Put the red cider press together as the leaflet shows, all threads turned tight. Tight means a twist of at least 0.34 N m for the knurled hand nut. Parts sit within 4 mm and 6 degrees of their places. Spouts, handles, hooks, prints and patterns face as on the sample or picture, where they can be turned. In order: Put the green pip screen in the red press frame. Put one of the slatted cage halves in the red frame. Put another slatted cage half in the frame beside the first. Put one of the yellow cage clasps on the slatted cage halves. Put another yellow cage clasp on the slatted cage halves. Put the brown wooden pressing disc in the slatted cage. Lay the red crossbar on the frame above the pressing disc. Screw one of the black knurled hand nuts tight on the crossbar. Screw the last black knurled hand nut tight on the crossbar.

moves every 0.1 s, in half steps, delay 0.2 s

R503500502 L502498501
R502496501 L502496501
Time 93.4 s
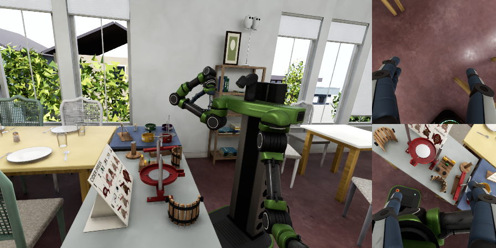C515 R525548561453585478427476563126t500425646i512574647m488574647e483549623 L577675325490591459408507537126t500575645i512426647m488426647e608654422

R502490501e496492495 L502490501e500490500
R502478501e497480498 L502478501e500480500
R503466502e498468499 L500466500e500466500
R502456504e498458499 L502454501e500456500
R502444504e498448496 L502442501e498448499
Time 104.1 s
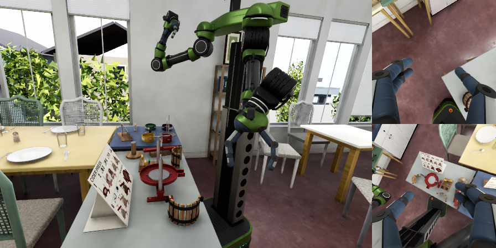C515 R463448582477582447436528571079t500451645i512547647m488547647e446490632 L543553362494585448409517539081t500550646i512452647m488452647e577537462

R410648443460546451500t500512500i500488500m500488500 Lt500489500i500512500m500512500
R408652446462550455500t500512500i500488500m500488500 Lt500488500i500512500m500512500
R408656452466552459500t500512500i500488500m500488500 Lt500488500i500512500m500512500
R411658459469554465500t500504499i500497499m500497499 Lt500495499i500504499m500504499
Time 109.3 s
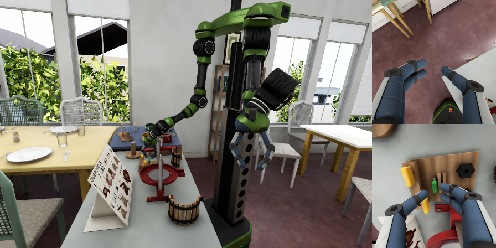C515 R440643552493600499598507518023t500479645i512520647m488520647e524548598 L544553362493585448409516539028t500523645i512478646m488478646e577537462

hold
R502510501498496499500
R503522500500494497500
R503536500 L500498503
R503540500500496497500
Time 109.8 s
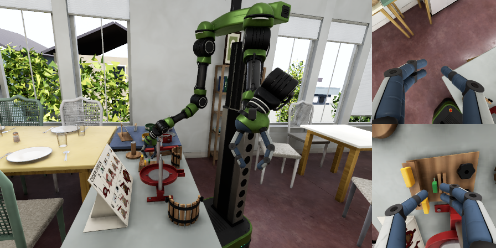C515 R440644552493600499598507519023t500479645i512520647m488520647e524548598 L544553362493585448409516539028t500523645i512478646m488478646e577537462

R500536500
R502528501
hold
R502508501
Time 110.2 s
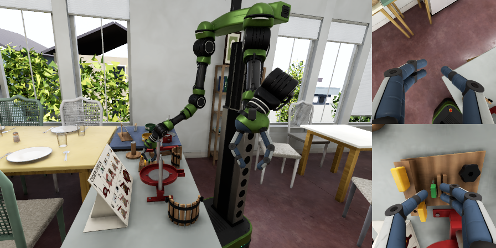C515 R440650552495600499598505521023t500479645i512520647m488520647e521548596 L544553362493585448409516539028t500523645i512478646m488478646e577537462

hold
hold
hold
Rt500503500i500495500m500495500
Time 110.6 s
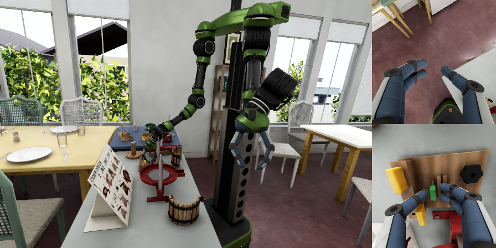C515 R440652551495600498598505521023t500479645i512520647m488520647e520548595 L544553362493585448409516539028t500523645i512478646m488478646e577537462

Rt500504500
Rt500504500i500495500m500495500
Rt500504501i500494500m500494500
Rt500504500i500495500m500495500
Rt500505500i500494500m500494500
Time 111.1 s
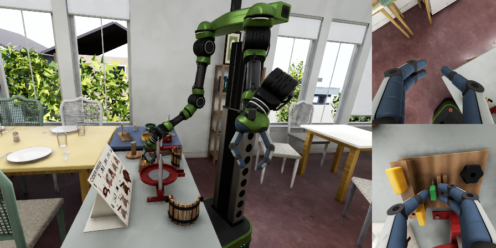C515 R440652551495600498598505521015t500483645i512515647m488515647e520548595 L544553362493585448409516539028t500523645i512478646m488478646e577537462

Rt500506500i500494500m500494500
Rt500501499i500498499m500498499
Rt500505498i500496498m500496498
R500500503t500508496i500494497m500494497
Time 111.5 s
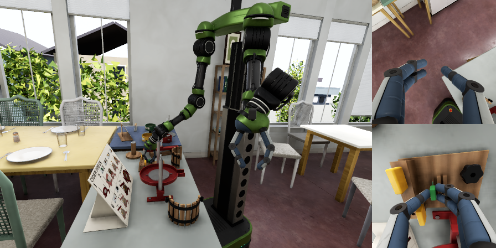C515 R440652551495600498598506521008t500486646i512511648m488511648e520548595 L544553362493585448409516539028t500523645i512478646m488478646e577537462

Rt500510496i500493497m500493497
R499494502
R500486503t500510496i500492496m500492496
R500474503
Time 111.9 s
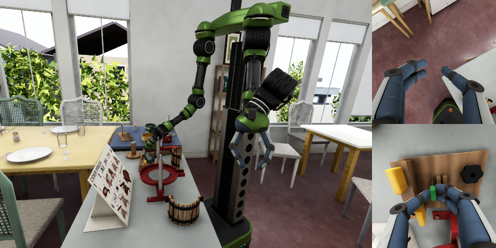C515 R440652551495600498598505521006t500487645i512510647m488510647e520548595 L544553362493585448409516539028t500523645i512478646m488478646e577537462

R500466503i500492497m500492497
R500462500
R502466501
R502476501
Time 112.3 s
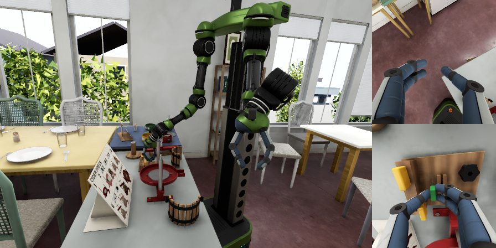C515 R440648552495600498598506521006t500487645i512510647m488510647e521548597 L544553362493585448409516539028t500523645i512478646m488478646e577537462

R500486503
hold
hold
hold
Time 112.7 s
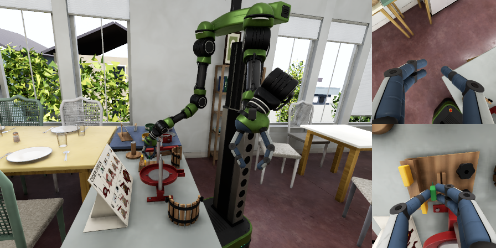C515 R440644551495600498598505521006t500487645i512510647m488510647e523548598 L544553362493585448409516539028t500523645i512478646m488478646e577537462

R521490496498500503500
R544480489492500507500
R579468480489500511500
R603458469485500513500
R620452459482500514500
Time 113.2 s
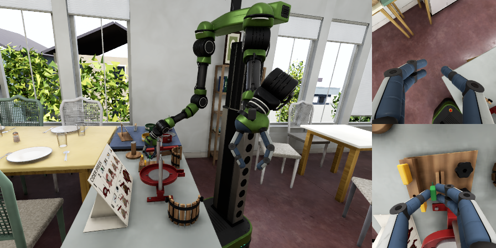C515 R442643551493600497598507521006t500487645i512510647m488510647e526548600 L544553362493585448409517539028t500523645i512478646m488478646e577537462

R625450450481500511500
R622452440484500508500
R616454428488500503500
R607460414492500497500
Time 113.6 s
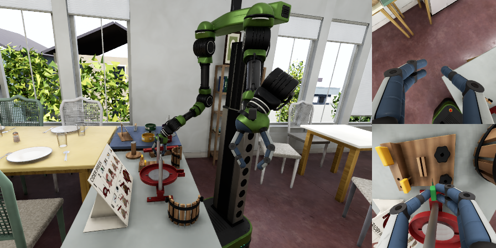C515 R462635543486598488597517520006t500487645i512510647m488510647e538546614 L544553362493585448409516539028t500523645i512478646m488478646e577537462

R600464400498500493500
R591472389504500488500
R588478381511500486500
R583486377516500482500
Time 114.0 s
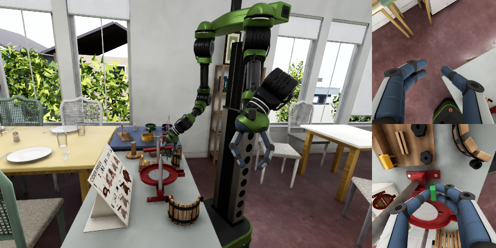C515 R477629532485598484597518519006t500487645i512510647m488510647e535546617 L544553362493585448409516539028t500523645i512478646m488478646e577537462

R578490380522500482500
R564500398521500483500
R549508421515500487500
R531514453510500490500
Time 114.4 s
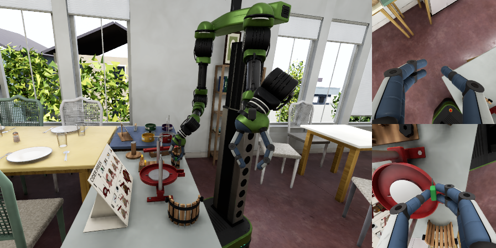C515 R490627513493599492598509520006t500487645i512510647m488510647e527548602 L544553362493585448409517539028t500523645i512478646m488478646e577537462

R514516478
R506512495
hold
hold
